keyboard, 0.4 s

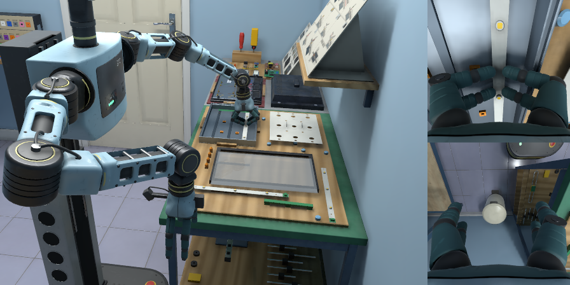R -65 663 753, 0 100 0, 13 0 99, 112, tips 19 -66 131, 19 66 131, -19 66 131, -19 -66 131. L 159 762 1588, 15 99 0, 98 -14 -13, 8, tips 19 12 109, 19 -12 107, -19 -12 107, -19 12 108. Base. Camera 777, 1 47 88, 100 -2 0

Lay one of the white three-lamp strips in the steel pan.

L> r2 s2 x8
